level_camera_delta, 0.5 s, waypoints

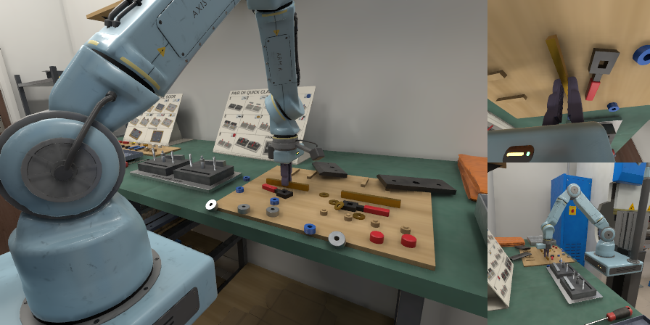R 98 236 631, 0 100 0, -56 0 -83, 8. Base. Camera 267, -2 28 96, 100 6 0

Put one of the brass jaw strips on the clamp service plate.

R468418515500500500492 B500500500
